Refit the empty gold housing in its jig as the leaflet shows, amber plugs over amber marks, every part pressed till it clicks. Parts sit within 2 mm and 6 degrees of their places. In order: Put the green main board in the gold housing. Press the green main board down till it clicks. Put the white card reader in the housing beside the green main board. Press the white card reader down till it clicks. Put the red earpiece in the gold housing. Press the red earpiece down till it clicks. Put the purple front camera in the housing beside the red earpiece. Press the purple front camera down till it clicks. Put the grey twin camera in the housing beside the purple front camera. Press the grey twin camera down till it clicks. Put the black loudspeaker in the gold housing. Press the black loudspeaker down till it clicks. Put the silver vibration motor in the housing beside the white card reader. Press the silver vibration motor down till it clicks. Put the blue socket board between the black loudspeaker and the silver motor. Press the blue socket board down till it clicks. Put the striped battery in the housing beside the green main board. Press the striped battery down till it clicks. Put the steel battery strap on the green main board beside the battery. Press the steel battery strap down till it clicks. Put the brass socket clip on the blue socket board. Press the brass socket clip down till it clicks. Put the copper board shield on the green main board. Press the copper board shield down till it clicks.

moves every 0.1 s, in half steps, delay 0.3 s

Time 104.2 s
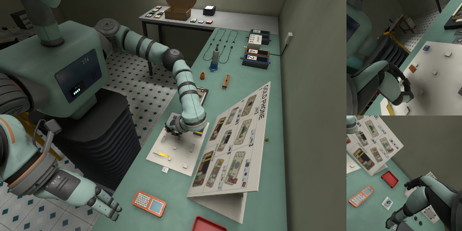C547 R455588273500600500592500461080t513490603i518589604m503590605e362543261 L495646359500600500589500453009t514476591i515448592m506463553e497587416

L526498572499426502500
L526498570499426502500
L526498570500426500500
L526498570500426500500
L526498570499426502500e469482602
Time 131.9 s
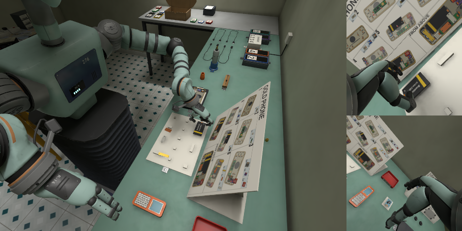C547 R455588273500600500592500461080t513490603i518589604m503590605e362543261 L525644368500600500408500539030t513490591i513431591m505464563e497594452

L499528502e498510495
L499524502
L499516502
L497510501
L497504501
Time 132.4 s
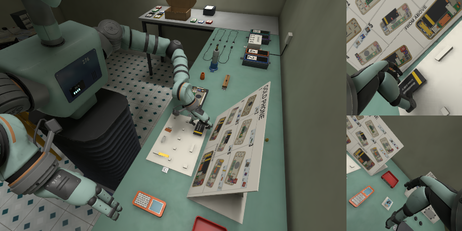C547 R455588273500600500592500461080t513490603i518589604m503590605e362543261 L525652368500600500408499538030t513490591i513431591m505464563e496597451

L499500502
hold
hold
Lt500498500i500503500
Lt501495500i500505500
hold
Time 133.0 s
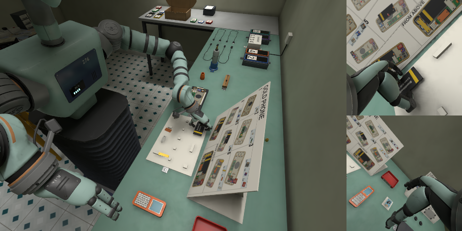C547 R455588273500600500592500461080t513490603i518589604m503590605e362543261 L525654368500600500408499538030t513490591i513431591m505464563e496598451

Lt501495500i501505500
Li501505500
Li500505500
Lt500500499i500502499m500500499
Lt500498499i501503499m500500498
Lm500500497
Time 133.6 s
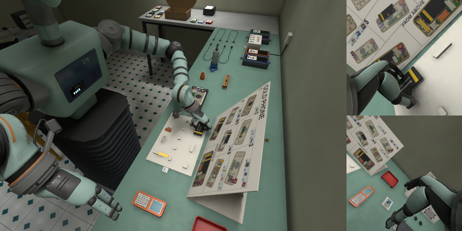C547 R455588273500600500592500461080t513490603i518589604m503590605e362543261 L525653368500600500408500538022t514485591i513438592m505464563e496598451

L499492502t500496499i500504499m500500497
L499482502m500500497
L498468506500506500500t500495499i500506499
L498458512500518500500m500500497
L501464526500540500500t500494499i501507498
L502478539500558500500
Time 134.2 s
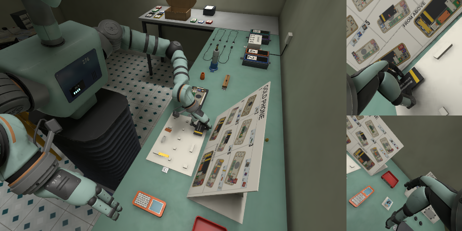C547 R455588273500600500592500461080t513490603i518589604m503590605e362543261 L525651368500600500408500539022t514485591i514437592m506463559e496596452

L502488550500570500500t500492498i501509497m500500498
L502494555499576502500
L504498555499576502500
L505498553499576502500m500499498
L506496552500576500500
